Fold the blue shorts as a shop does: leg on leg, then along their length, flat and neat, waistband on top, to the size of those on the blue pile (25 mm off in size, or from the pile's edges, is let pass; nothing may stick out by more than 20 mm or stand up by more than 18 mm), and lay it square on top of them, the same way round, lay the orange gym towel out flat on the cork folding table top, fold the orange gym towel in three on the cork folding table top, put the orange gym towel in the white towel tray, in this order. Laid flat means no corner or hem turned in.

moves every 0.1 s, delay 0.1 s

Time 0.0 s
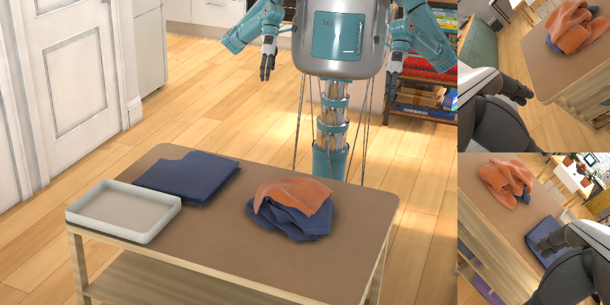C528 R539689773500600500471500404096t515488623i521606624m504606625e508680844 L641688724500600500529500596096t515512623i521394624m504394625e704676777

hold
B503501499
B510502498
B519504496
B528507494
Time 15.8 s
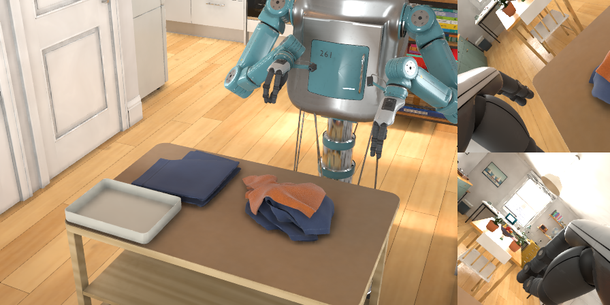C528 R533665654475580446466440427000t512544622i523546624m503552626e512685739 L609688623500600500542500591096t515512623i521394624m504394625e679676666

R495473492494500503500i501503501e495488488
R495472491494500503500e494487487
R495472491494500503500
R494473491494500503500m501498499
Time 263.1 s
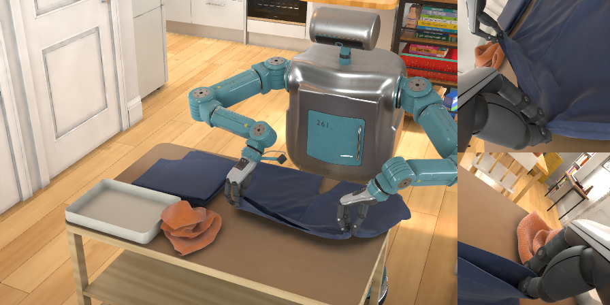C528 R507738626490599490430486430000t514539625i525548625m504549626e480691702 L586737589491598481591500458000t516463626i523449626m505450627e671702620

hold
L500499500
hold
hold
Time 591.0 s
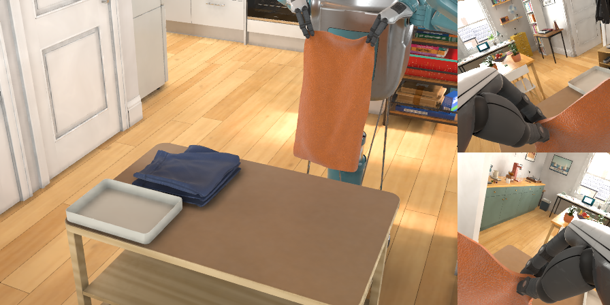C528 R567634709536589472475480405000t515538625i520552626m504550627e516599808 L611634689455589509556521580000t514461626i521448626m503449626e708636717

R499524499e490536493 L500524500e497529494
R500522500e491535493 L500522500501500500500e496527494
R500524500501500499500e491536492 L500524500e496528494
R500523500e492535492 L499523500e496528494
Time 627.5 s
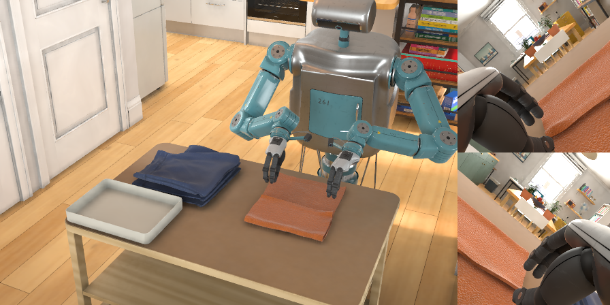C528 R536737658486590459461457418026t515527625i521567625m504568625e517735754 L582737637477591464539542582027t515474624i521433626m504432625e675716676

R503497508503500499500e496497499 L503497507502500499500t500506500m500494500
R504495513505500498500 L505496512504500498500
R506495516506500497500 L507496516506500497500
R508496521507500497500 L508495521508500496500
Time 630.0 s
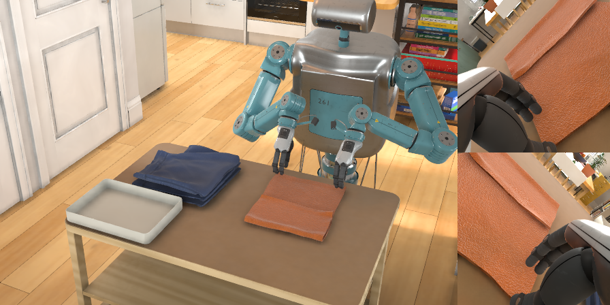C528 R547744687499600497457497410039t515520625i521574625m504575625e519739757 L593744665499600497542504590040t515480624i521426626m504426625e674718677

R498511501 L500512500
R499508501 L500509500
R500506501 L500506501
R500504500
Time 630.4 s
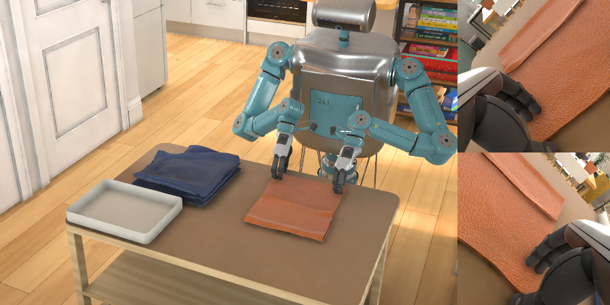C528 R547748687498600497457497410039t515520625i521574625m504574625e519740759 L593748665499600497542503591040t515480624i521426625m504426625e675719678

hold
hold
Rt500507499i500496500m500496500 Lt501495500i500505500m500504500
hold
Rt500506500i500496500m500496500 Lt500495500i500505500m500504500
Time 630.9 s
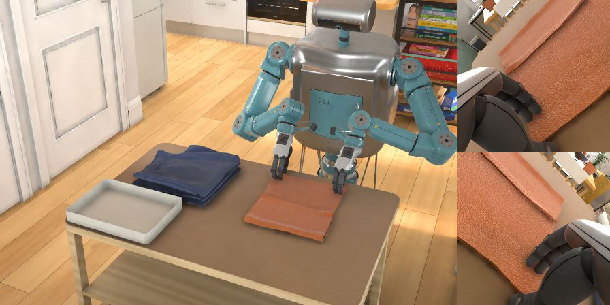C528 R547748687498600497457496410038t515520625i521573625m504574625e519740759 L593748665498600497542504591039t515480624i521426625m504426625e675719678

Rt500503500i500495500m500496500 Lt500496500i500506500m500504501
Rt500503500m500496500 Lt500496500i500506500m500504501
Rt500503500i500495500m500496500 L500504501i500506499m500505500
Rt500503500i500495500m500496500 Lt500496500i500507500m500505500
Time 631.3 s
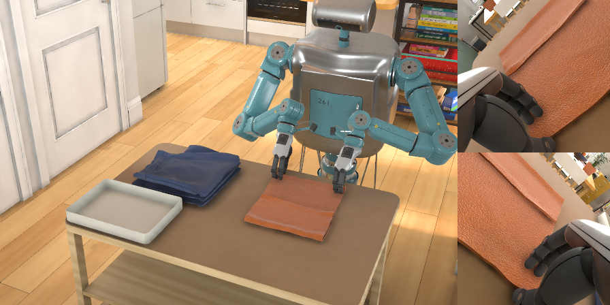C528 R547748687498600496457496410028t515527624i521569625m504569625e519740759 L593748665498600497542504591028t515474624i521431626m504431625e675719678

Rt500503500i500495500m500496500 Lm500505500
Rt500504500i500494500m500496500 Lt500496500i500506500m500505500
Ri500494500m500495500 Lt500496500i500508499m500505500
R500504501t500504500i500499499 Lt500495500i500508499m500505500
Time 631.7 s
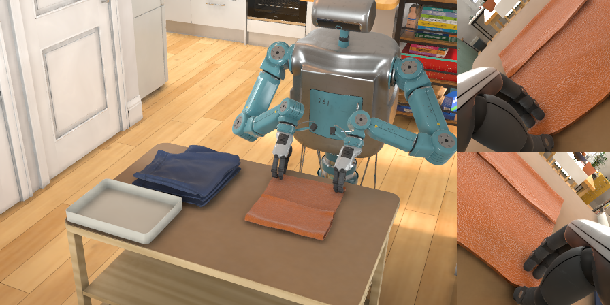C528 R547748687498600496457496410022t516529624i521566626m504566625e519740759 L593748665498600496542504591020t515471624i521436626m504437625e675719678

Rt500505500m500495500 Lt500495500i500502499m500505500
Rt500506500m500495500 Lt500494499m500504500
Rt500506500i500501500m500495500 Lt499494500m500504501
Rt499506500m501500500 Lm500504500
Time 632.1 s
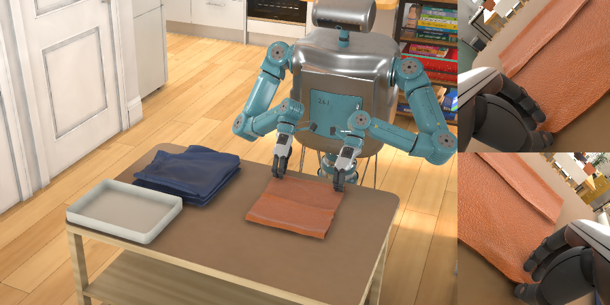C528 R547748687498600496457496410015t516533625i521565625m504562625e519740759 L593748665498600497542504591011t516467625i521440625m504442625e675719678

Rt499506500m500501500 Lt499495500i500499500m500499500
Rt499507499 Lt500493499m500499500
Rt500508499i500502500 Lt500493499
Rt500508499 Lt500493500i500499501
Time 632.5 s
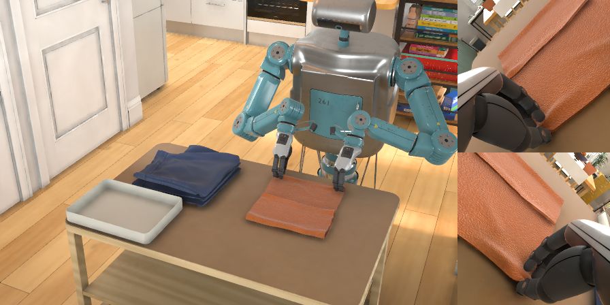C528 R547748687498600497457496410009t515539625i521566625m504562625e519740759 L593748665498600497542504590006t516462625i521439625m504443625e675719678

hold
Rt499505499i500502501 Lt500493498i500502500m500502500
Rt500503498i500500501m500499500 Lt500488495i500507498m500505499
Rt500508496i500497499m500497499 Lt500484494i500509497m500506498
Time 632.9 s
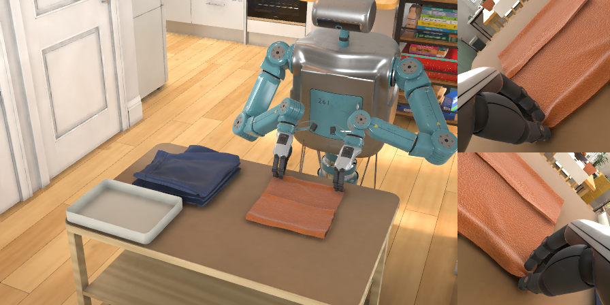C528 R547748687498600497457496410005t516544625i521566625m504562625e519740759 L593748665498600497542504590003t516459625i521439625m504442625e675719678

Rt501512494i500494498m500495498
Ri500494498
Rm500496499
Rt500509497
Lt501486494
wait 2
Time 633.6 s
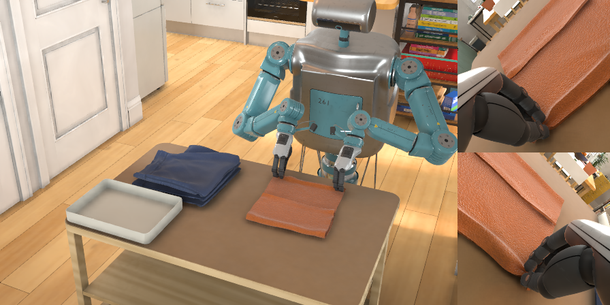C528 R547748687498600497457496410000t516548623i521564624m504561625e519740759 L593748665498600497543504590000t516458625i521442625m504443625e675719678

R499501498 L500502498
R497499496 L499500495e499495497
R496496493 L497497492
R495493490 L496493489
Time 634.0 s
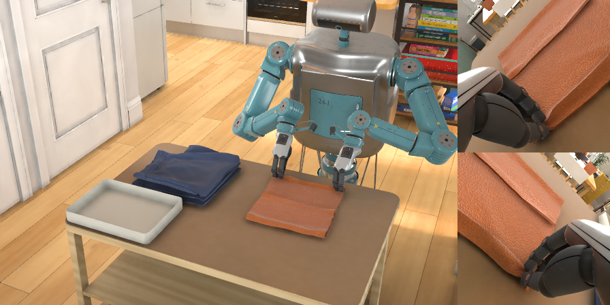C528 R546748685499600497457497410000t516548623i521564624m504560625e519739758 L592748664499600497542503590000t516457624i521442625m504444625e674718677

R494489487501500499500 L495489487
R494486485 L494486485501500500500
R493486484 L493486484
R493485484 L493486484
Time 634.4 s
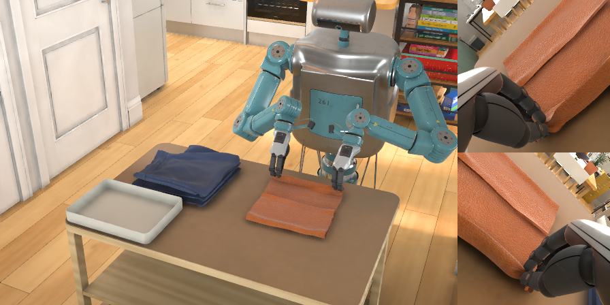C528 R543742680499600499457499410000t516548623i521564624m504560625e519735752 L590742658499600499543502590000t516457624i521442625m504444625e672715674

R493485484 L493485484
R494485485500500499500 L494485485501500501500
R494485485e492484487 L494485485
R494485485500500499500e488480487 L494485485501500501500
